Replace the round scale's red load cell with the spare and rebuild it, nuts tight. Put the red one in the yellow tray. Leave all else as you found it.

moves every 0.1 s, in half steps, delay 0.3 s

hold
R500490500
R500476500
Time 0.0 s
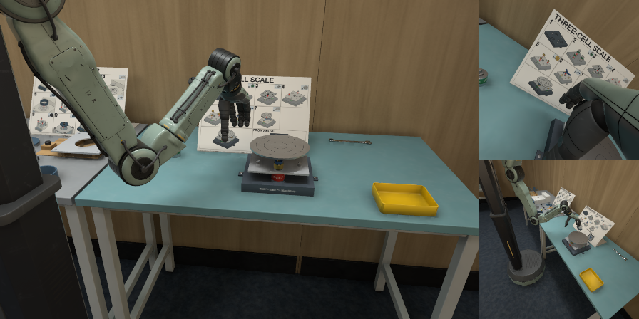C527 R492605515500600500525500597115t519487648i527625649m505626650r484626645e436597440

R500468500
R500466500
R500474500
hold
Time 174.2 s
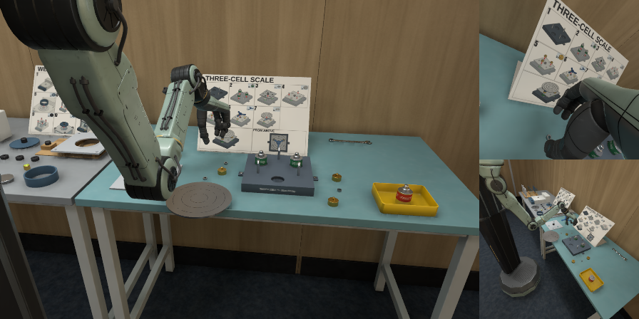C527 R477615527504600504557495582050t520521648i531590650m508591650r487548579e450598422

R404516541
R420522533
R448530520500498500500
R474524510
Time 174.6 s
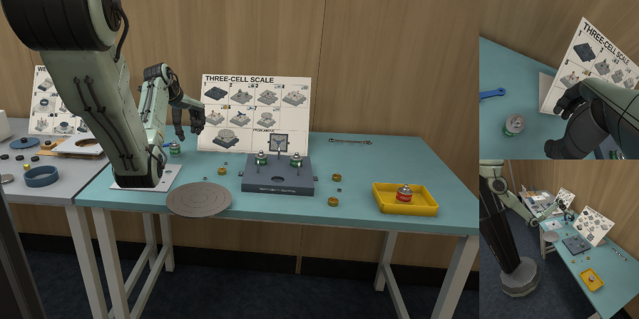C527 R452617539503600504556495583050t520521648i531590650m508591650r487548579e442595428

R493510503
hold
hold
R498502501
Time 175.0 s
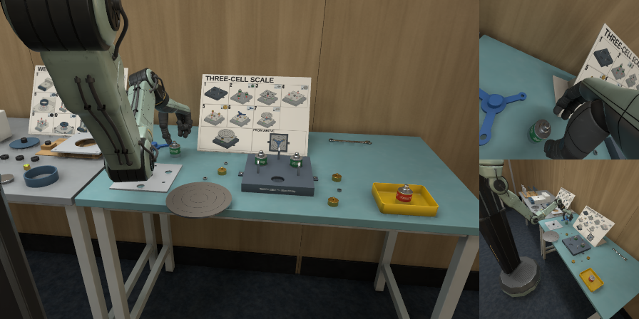C527 R441622543503600503555495583050t520521648i531590650m508591650r487548579e436592432

R492514507
R485528512
R488540509
R495542504t500501500i500498500m500498500
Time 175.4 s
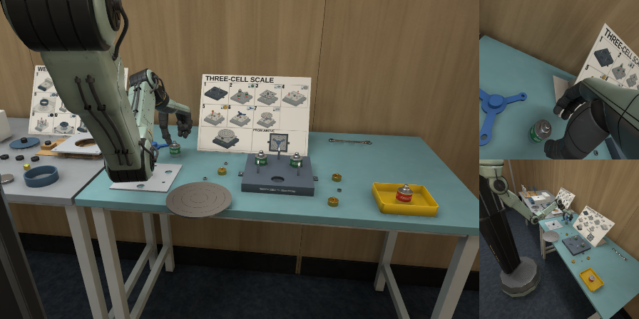C527 R441623543503600504555495583050t520521648i531590650m508591650r487548579e436592431

R500536500t500504500i500495500m500495500
R501524497m500495500
R501512497t500504500i500495500m500495500
R500504500t500504500i500495500m500495500
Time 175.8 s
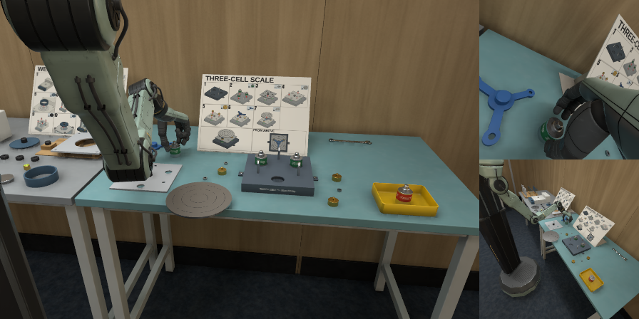C527 R439631545503600503555495583049t520521648i531589650m508590650r487548579e436592432

Ri500495500m500495500
Rt500503500i500495500m500495500
Rt500503500i499500500m500495500
Rt500499500m500495500
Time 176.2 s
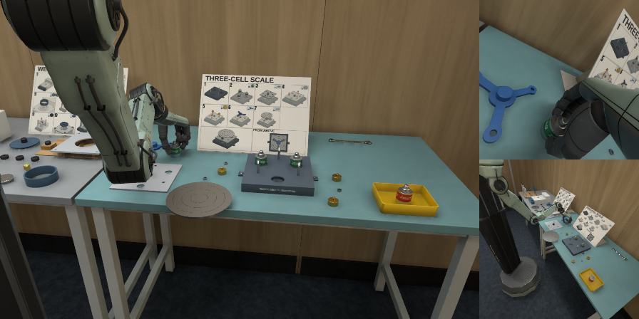C527 R439634545503600504555495583039t520526648i531584650m508585650r487548579e436593431

Rt500503499i499497499m500498499
Rt500511498i499492499m500495498r500500498
Rt501514498r500500496
Rt501515497i499492498m500494497
R500494500t501516497m500493497r500500496
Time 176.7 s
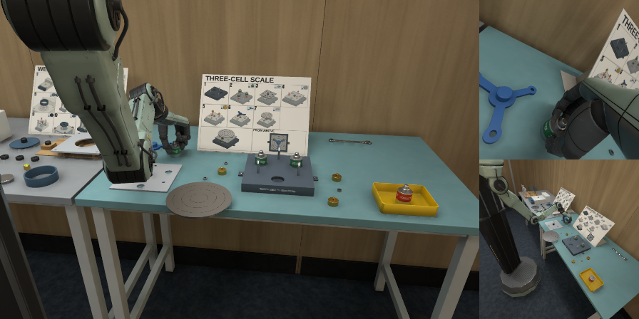C527 R439634545503600504555495583035t520527649i530582650m508579651r487548579e436593431

R500488500t501517496i499490497m500491497r500500497
R500478500t501519496r500500497
R500470500t502521495i499489497m500490497r500501497
R500466500t502523494i499488497m499489496r500501497
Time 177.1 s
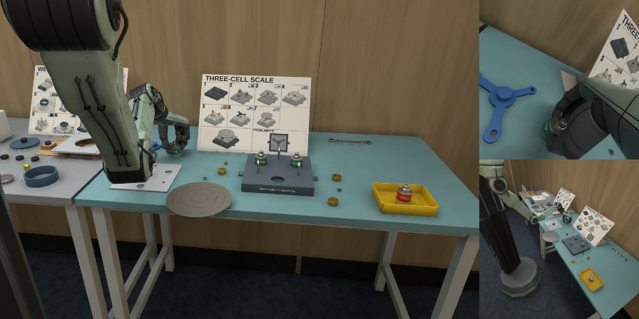C527 R439634545503600504555495583032t520528648i530580650m508579649r487548575e436593431

R500470500t502524494r500501497
R500484500r500501497
R500492500i498488497
hold
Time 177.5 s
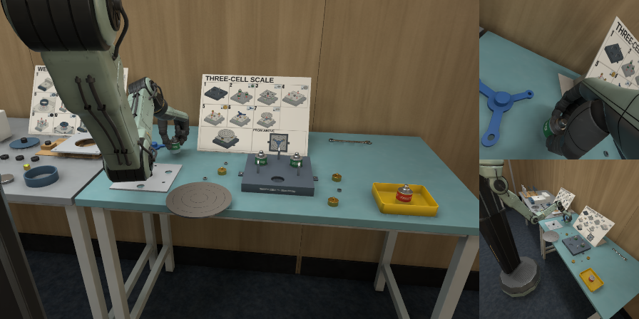C527 R439628545503600504555495583031t520529649i531580650m508579650r487549571e436592432

Rr499502499
hold
hold
hold
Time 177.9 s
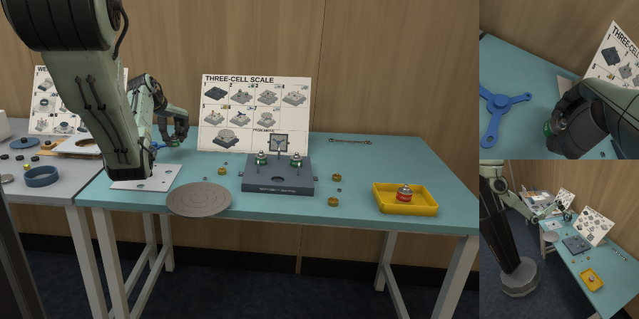C527 R439626545503600504555495583031t520529649i531580650m508578650r487550568e436592432

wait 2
R514494480
R531492458
R548494434
R557492420500502500500
R563492414500502500500
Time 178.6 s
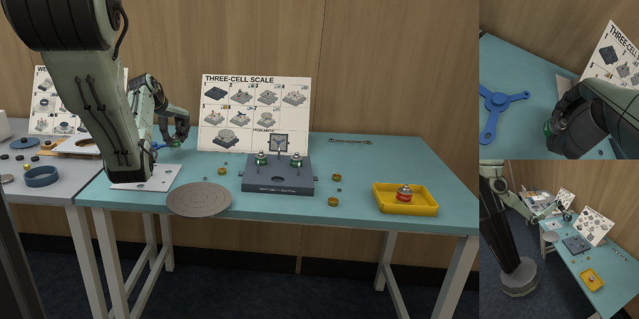C527 R441626542503600504555495583031t520529649i531580650m508578650r486552568e436593431

R565490413500502500500
R565492413
R565492413
R567492412498502501500
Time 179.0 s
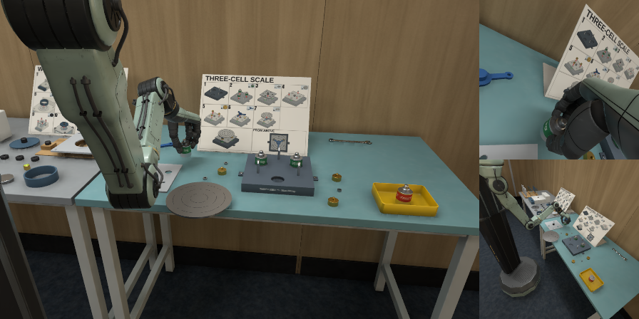C527 R454624525503600505556494583031t520529649i531580650m508578650r486552568e441601417

R569492413
R573492418497502499500
R578492425497504499500
R586492433
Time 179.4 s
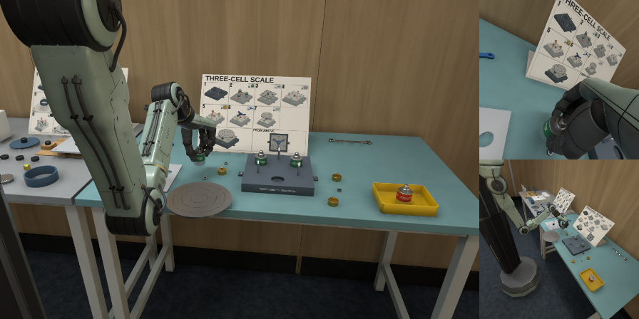C527 R466623508503600505557494582031t520529649i531580650m508578650r486552568e445607401

R591494441
R598494454499502498500
R604494470
R606494491499502498500
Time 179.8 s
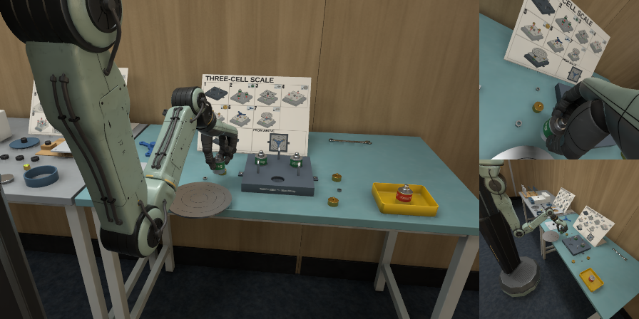C527 R486621489503600505558495581031t519529649i531580650m507578650r486552568e448609389

R606498508t503523493i498487496m500490496
R603502518500504500500
R598506520
R574510514
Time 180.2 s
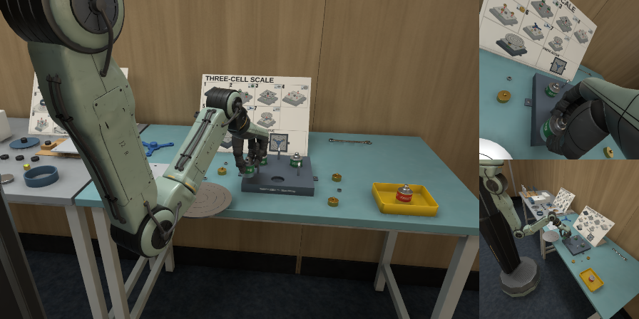C527 R509620484503600504559495581031t519529649i531580650m507578650r486552568e453609390

R546516508
R521510505
hold
R498498501
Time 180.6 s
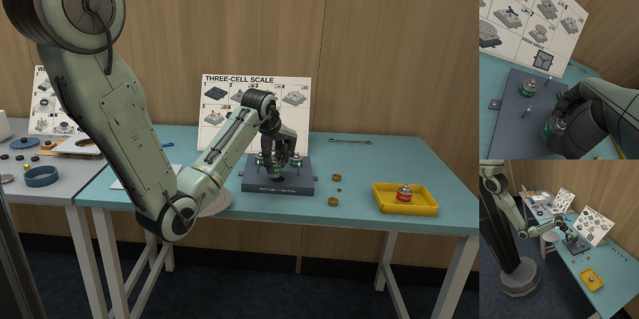C527 R528623487502600504560495580031t520529648i531580650m508578650r486552568e463605398

hold
hold
hold
R501508502498500501500
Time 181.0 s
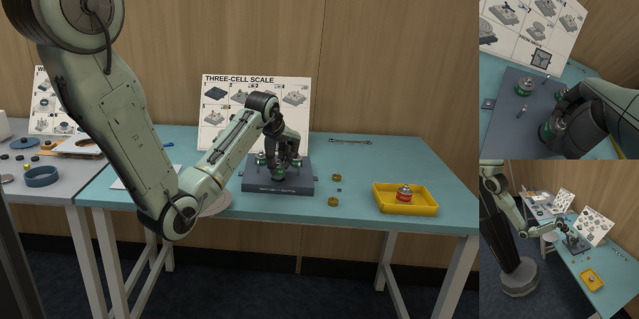C527 R530624488503600504560495580031t520529648i531580650m508578650r486552568e464605399

R501516502499500503500
R501516502499500503500
R502512499
R500512500
R500510500
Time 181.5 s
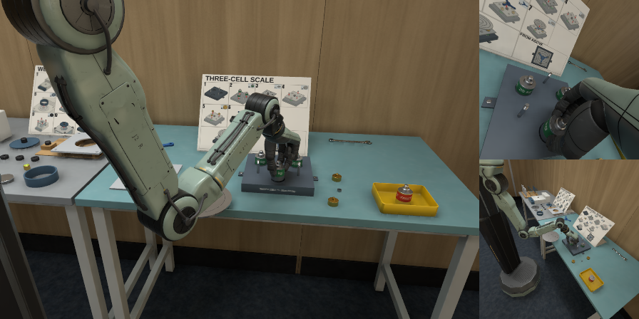C527 R530626488502600504560496580031t520529648i531580650m508578650r486552568e464605399

R499504498
R499500498
hold
hold
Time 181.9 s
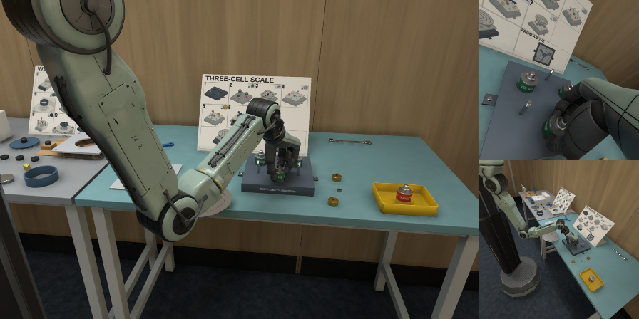C527 R530629488501600503560497580031t520529648i531580650m508578650r486552568e464605398

R500500500t502512498i499493499m500495499
Rt500501500i500499500m500499500
Rt500499500i500501500m500501500
hold
Rt500500499i500501500m500501500
Rt500499500i500501500m500501500
Rt500496500i500506500m500506500r500500501
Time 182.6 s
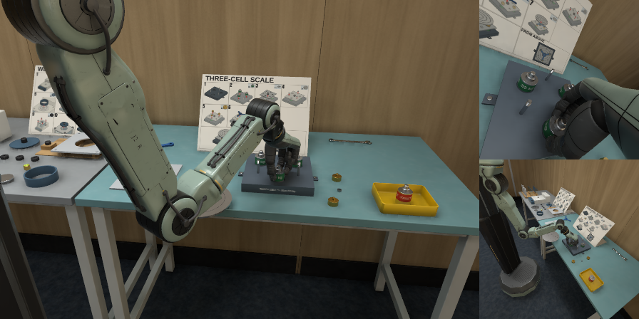C527 R530629488502600503560496580035t520527649i531581650m508580650r486552568e463605398

Rt500492500i500510499m500513499r500498505
Rt500494500i500508500m500510500r500499506
Rt500498500r500499506
Rr501499506
Rm500499500r501498505
Rt500501500r501498504
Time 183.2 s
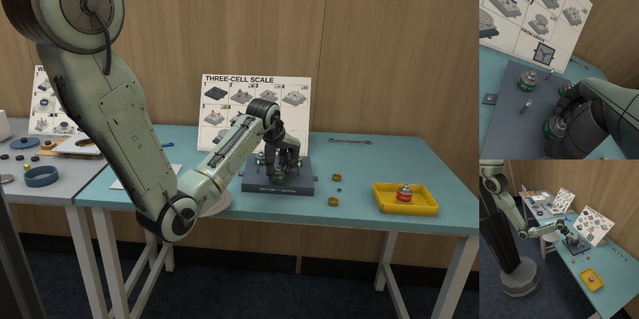C527 R530629488502600503560496580051t519520648i531590650m508591649r486551572e463605398

hold
R500492500
R500480500r500500501
R500470500t500503500i500496500m500497500
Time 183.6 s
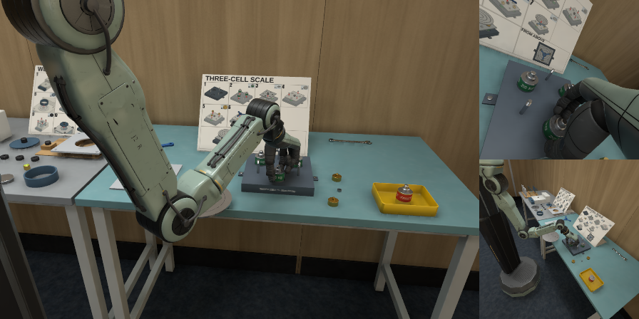C527 R530629488502600503560496580051t520521648i531591650m508591650r487549578e463605398

R500466500t500504500i500494500m500495500
R485464501t500504500i500494500
R461464504t500504500m500496500
R431470510
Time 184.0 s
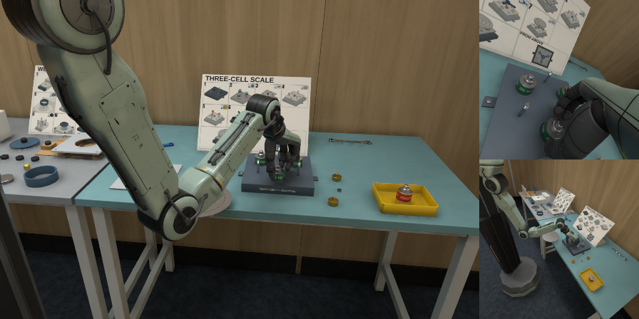C527 R530625488502600503560496580049t520522648i531590650m508590650r487548580e464605399

R408478512t500501500i500498500
R395488512t500507499i499495499m500496499r500500498
R391494512t500501500i500500499m501500500r499500500
R391496512i500501500
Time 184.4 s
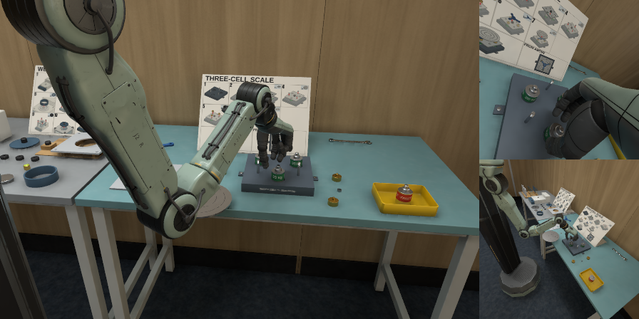C527 R521618489502600504560496580039t520526648i531584650m508585650r487548580e462605400

R392498514500498500500r500500501
R392500514m500501500
R392500514
R392500514
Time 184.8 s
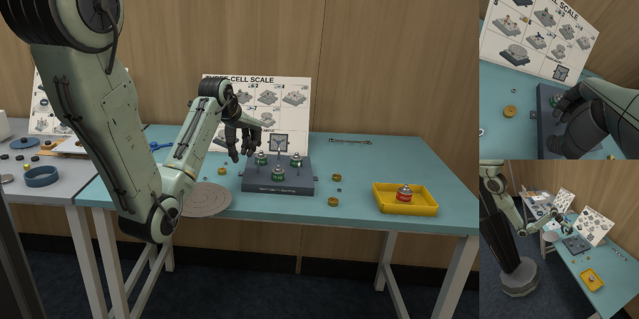C527 R498616492502600504561496579035t520529648i531583649m508583650r486548579e453607397

R394502513
R394502513
R391504512500498500500
R393508511
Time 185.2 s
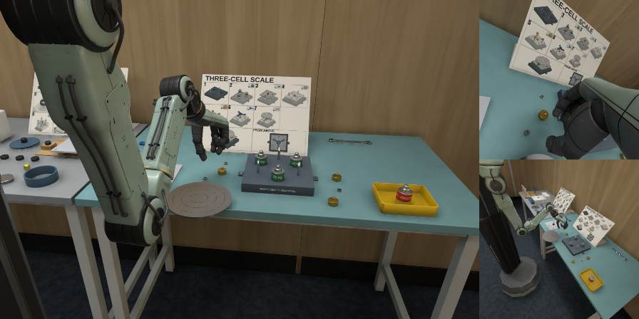C527 R474616495503600504560495580037t520528648i531584650m508584650r487548580e447608396

R394512513
R396518514
R402528512
R424538508
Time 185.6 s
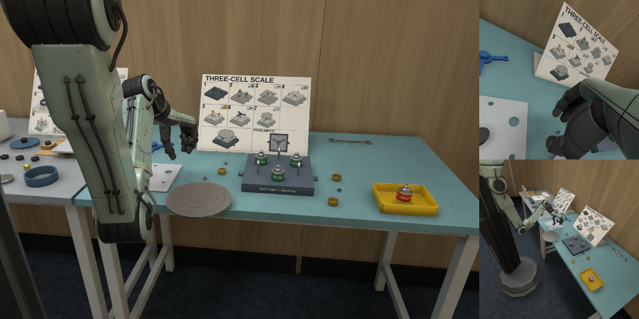C527 R450617498504600504560495580037t520528648i531584650m508584650r487548580e441608397

R455544505
R479534502
R494516500
hold
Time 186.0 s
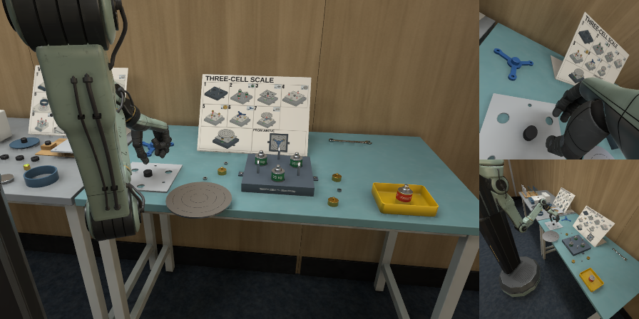C527 R430622500504600504560495580037t520528648i531584650m508584650r487548580e435607399

hold
R492510507
R485522512
R488532509
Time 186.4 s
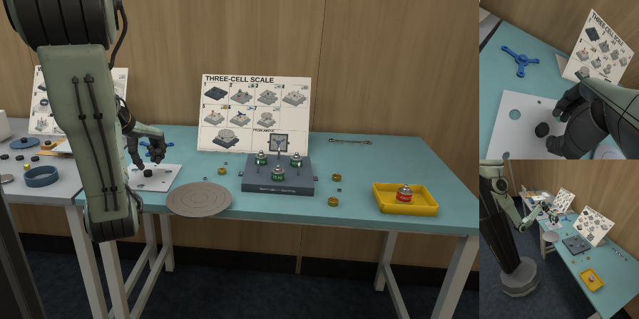C527 R426627501503600504560495580037t520528648i531584650m508584650r487548580e435607398

R495536504t500501500i500498500m500499500
R500530500t500504500i500495500m500495500
R502520499i500495500
R502510499t500504500i500495500m500495500
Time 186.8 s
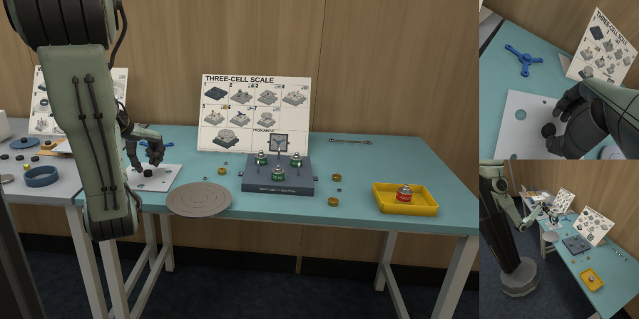C527 R424632503503600504559495580037t520528648i531584650m508584650r487548580e435607398

Rt500503500i500495500m500495500
Rt500503500i500495500m500495500
Rt500503500i500497500m500495500
Rt500504500i500500499m500495500
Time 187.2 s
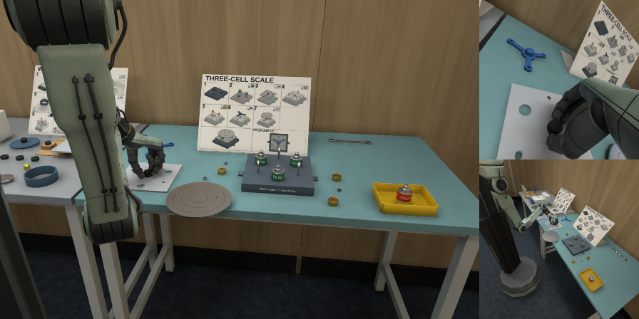C527 R424637503503600504559495580028t520532648i531578650m508579650r487548580e435607397

Rt500499500i500498499m500499500
Rt500510498i499492498m499495498r500500499
Rt501519494i498487497m499491495r500500496
Rt502522493m499490495
Rt502522493i498487496m500490496r500500496
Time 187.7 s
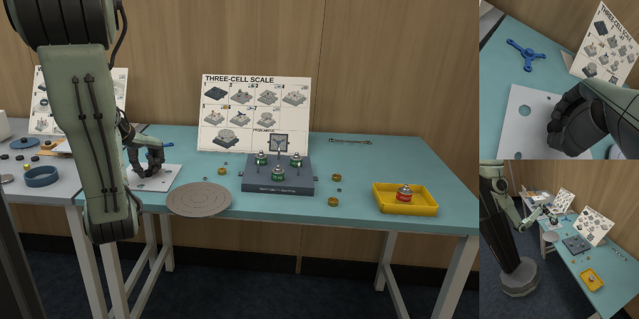C527 R424637503503600504559495580022t520534649i531576650m509575650r487548580e435607397

Rr500500497
Rt502522493m500490496r500500497
Rt502524492i497486495m499489495r500500497
Rt502527491i497484495m499487495r500501497
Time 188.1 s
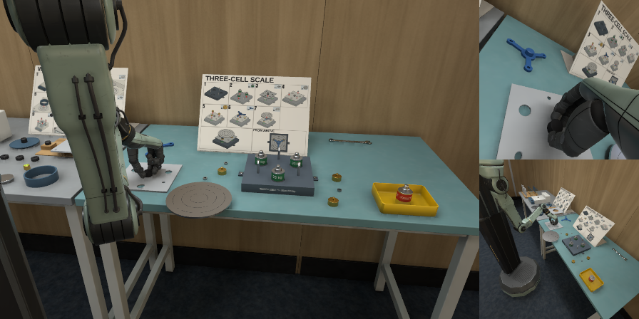C527 R424637503503600504559495580018t520536648i531574650m508573649r487548575e435607397

R498494501t503530489i497483494m499486494r500501497
R500488500r500501497
R500476500r500501497
R500468500
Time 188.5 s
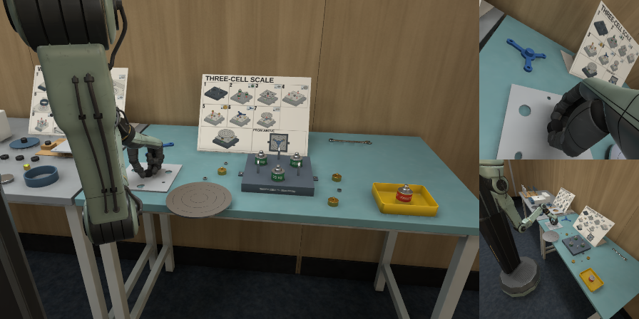C527 R424637503503600504560495580018t520536648i531574650m508573649r487549571e435607397

R500468500
R500468500r500502499
R500478500
hold
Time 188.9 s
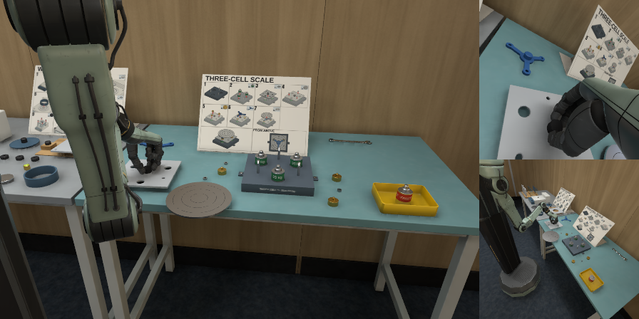C527 R424633503503600504559495580018t519536648i531574650m508572649r487550568e435607398

hold
R520488503
R544482509
R568474515
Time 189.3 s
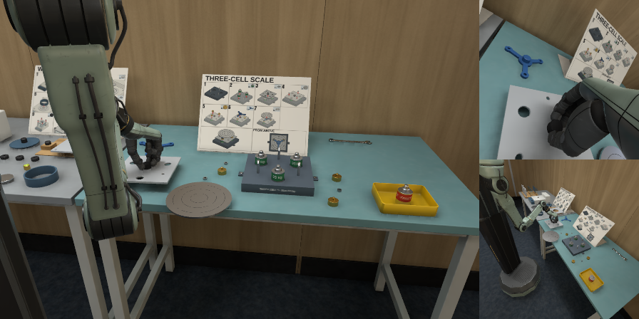C527 R424629503503600504559495580018t519536648i531574650m508572649r487552567e434607399

R584468517
R593466518
R596466516
R596468515
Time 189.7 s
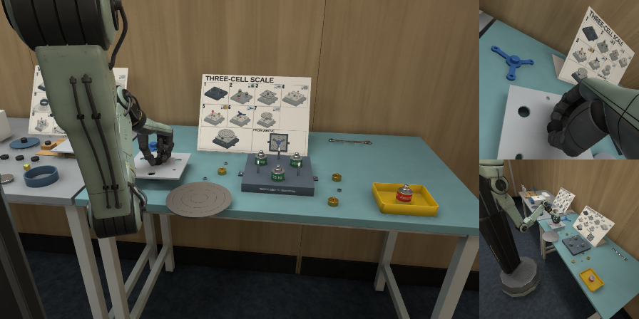C527 R435626505503600503559496580018t519536648i531574650m508572649r487552567e436607400

R598468514
R599470511
R600474509
R599476507
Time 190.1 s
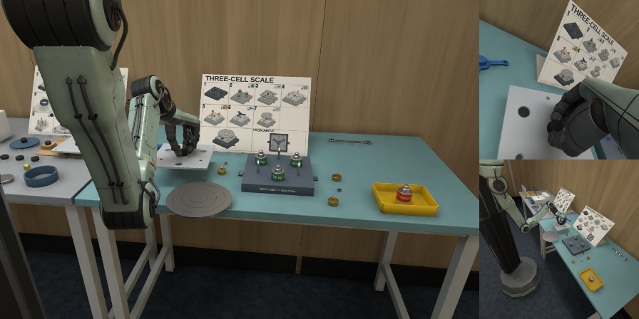C527 R456619509502600503559496580018t519536648i531574650m508572649r487552567e442606404

R600476504
R601480500
R601484495501502497500
R602488491
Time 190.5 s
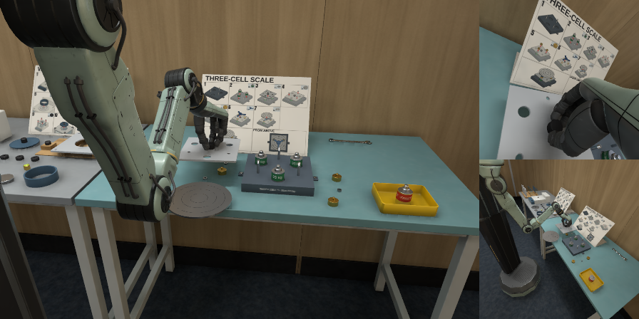C527 R476615511502600503559496580018t519536648i531574650m508572649r487552567e449604409

R602490486
R601494485
R601496483
R596500482
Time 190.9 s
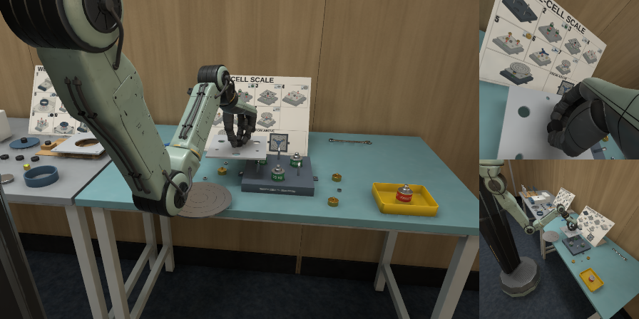C527 R501612510503600503560495580018t519536648i531574650m508572649r487552567e457602413

R588504483
R568508487
R544512492
R518508497
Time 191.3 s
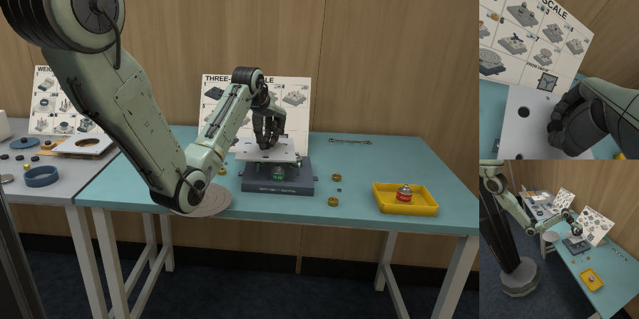C527 R523612506503600504560495580018t519536648i531574650m508572649r487552567e467599413

hold
hold
hold
hold
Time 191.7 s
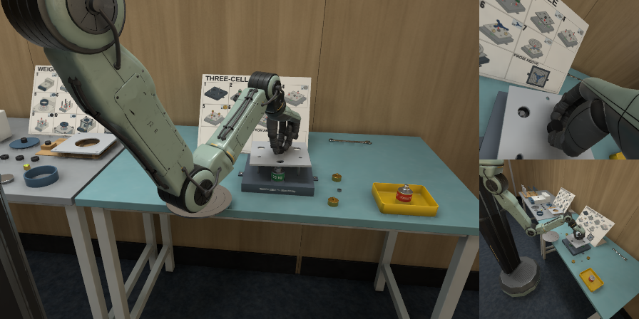C527 R532615505503600504560495580018t519536648i531574650m508572649r487552567e471598413

hold
R499504498503504501500
R501512497503508503500
R501512497503506501500
R500510500
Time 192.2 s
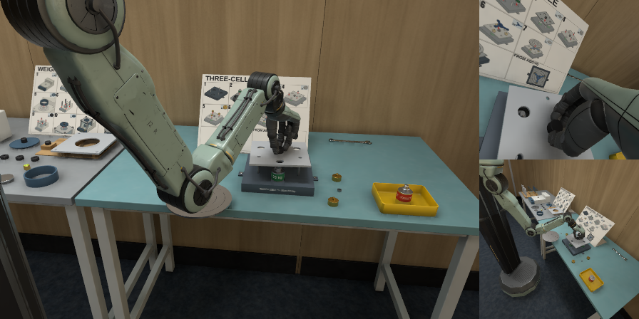C527 R531615505504600504560495580018t519536648i531574650m508572649r487552567e471599413

R497510499
R497508499
R500508500
R500508500
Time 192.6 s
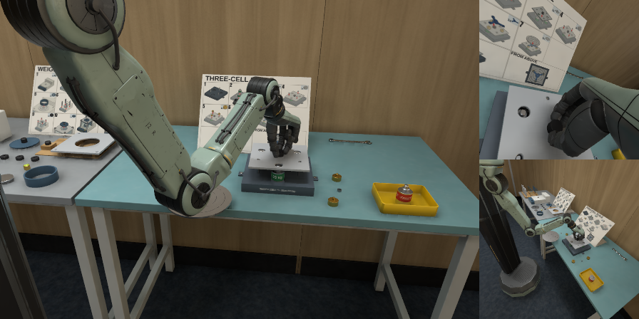C527 R532618505503600505563494577018t519536648i531574650m508572649r487552567e470599411

R499504498
hold
hold
R500500500t504523493i497487496m500490496
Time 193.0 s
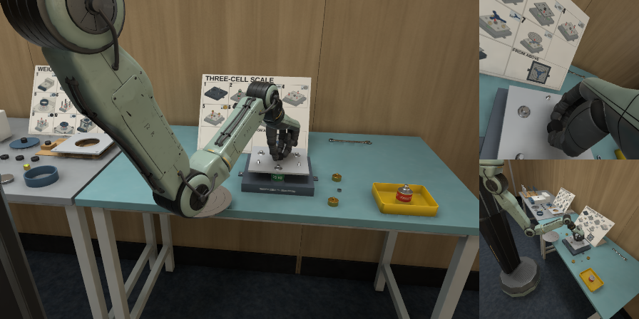C527 R532621505503600505563494577018t519536648i531574650m508572649r487552567e469600411

Rt501508498i499495499m500497499
Rt500499500i500501500m500501500
hold
Ri500501500m500501500
Rt500500499i500501500
